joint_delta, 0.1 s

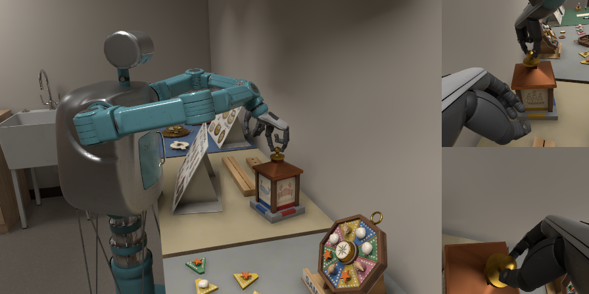R joints 107 -2 -96 69 -116 83 -95, 593 39 249, 0 0 -100, 98 -22 0, 10, tips 15 29 125, 16 63 126, 6 45 69. L joints 115 66 -110 103 124 -45 2, 486 223 252, -25 -43 -87, -87 50 0, 15, tips 15 -32 124, 21 -62 125, 4 -62 125. Torso joints 306. Base. Camera 566 -1136 648, -14 94 -32, 99 14 -4

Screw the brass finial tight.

R500500500499500500500503t502497500i499505500m500500499 L500500500500500500500501t500501500i500500500
